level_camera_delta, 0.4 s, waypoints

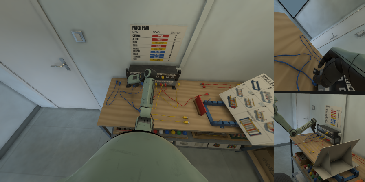R -36 655 593, -3 94 34, -98 -10 18, 16, tips 20 31 149, 20 81 150, 8 53 90, -14 48 80. Base. Head 2 51. Camera 768, 0 78 63, 100 0 0

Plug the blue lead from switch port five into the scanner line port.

R493491508491549510501t500500500i500500500m500500500r500500500 B500500500
